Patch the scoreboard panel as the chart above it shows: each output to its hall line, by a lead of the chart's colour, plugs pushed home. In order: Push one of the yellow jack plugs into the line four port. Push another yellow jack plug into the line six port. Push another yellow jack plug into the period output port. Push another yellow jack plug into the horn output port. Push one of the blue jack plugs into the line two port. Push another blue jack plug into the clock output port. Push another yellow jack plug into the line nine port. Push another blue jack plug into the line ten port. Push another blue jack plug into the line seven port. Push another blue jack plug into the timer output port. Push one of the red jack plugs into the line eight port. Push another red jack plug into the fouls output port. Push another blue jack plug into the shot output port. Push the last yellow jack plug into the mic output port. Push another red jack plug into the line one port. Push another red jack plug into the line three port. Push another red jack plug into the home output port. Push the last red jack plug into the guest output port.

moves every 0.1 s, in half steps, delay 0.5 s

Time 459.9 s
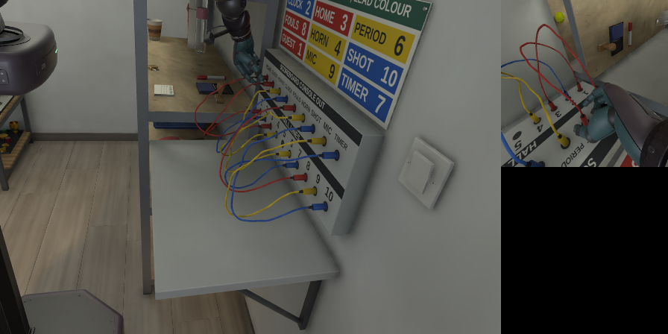C530 R515579516569570482470551581027t515518624i515577625m506544574r490541565l479539558e451472447

R386470433
R398472437
R418476448
R440482461
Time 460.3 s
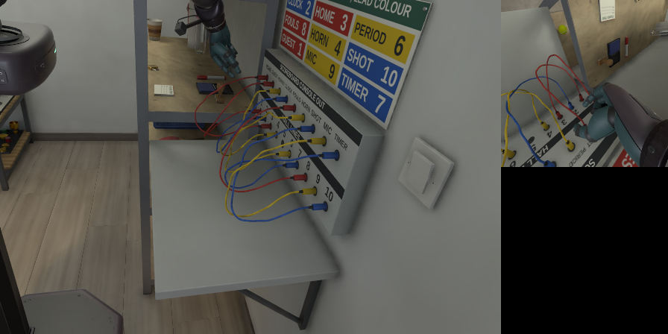C530 R496574509569570482470551581025t515519624i515575626m506544574r490540566l478539559e437458447

R462488474
hold
hold
R497498497
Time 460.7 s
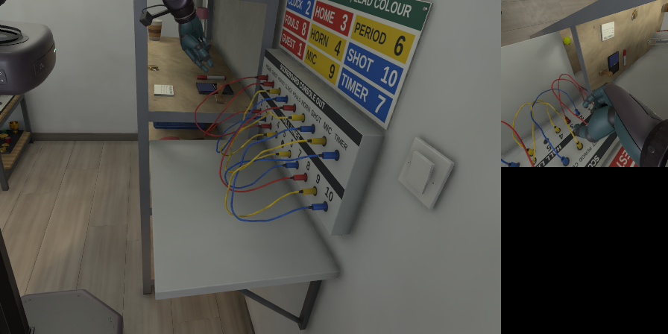C530 R478569499569570482470551581025t515519624i515575626m506544574r490540566l478539560e421447445

hold
hold
hold
hold
